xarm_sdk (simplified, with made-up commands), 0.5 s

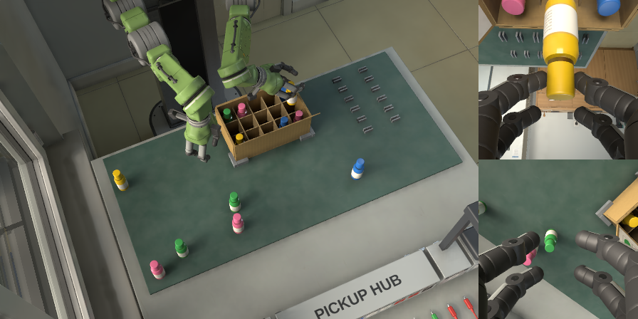R 583 -134 306, 0 -1 -100, -69 73 0, 31, tips 19 -23 146, 18 23 147, -18 23 147, -18 -23 147. L 435 213 218, 0 77 -64, -100 0 0, 18, tips 19 19 147, 18 -16 147, -18 -24 147, -18 24 147. Base. Camera 1333 -285 1647, -45 15 -88, 39 92 -4
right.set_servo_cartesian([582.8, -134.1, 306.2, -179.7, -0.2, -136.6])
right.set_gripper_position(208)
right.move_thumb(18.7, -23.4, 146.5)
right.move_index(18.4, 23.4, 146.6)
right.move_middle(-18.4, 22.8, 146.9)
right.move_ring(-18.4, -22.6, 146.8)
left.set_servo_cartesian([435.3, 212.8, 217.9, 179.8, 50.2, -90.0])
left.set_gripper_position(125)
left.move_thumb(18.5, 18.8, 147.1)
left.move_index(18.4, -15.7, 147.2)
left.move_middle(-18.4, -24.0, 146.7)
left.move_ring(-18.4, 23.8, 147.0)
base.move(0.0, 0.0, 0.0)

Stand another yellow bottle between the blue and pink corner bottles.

right.set_servo_cartesian([583.1, -134.0, 306.7, -179.7, -0.2, -136.6])
right.set_gripper_position(210)
right.move_thumb(18.7, -23.5, 146.4)
right.move_index(18.4, 23.4, 145.9)
right.move_middle(-18.4, 22.4, 146.8)
right.move_ring(-18.4, -22.0, 147.0)
left.set_servo_cartesian([435.7, 213.2, 137.3, 179.7, 50.3, -90.5])
left.set_gripper_position(24)
left.move_thumb(18.5, 9.8, 144.3)
left.move_index(18.4, -4.0, 143.0)
left.move_middle(-18.4, -24.1, 146.7)
left.move_ring(-18.4, 23.4, 146.8)
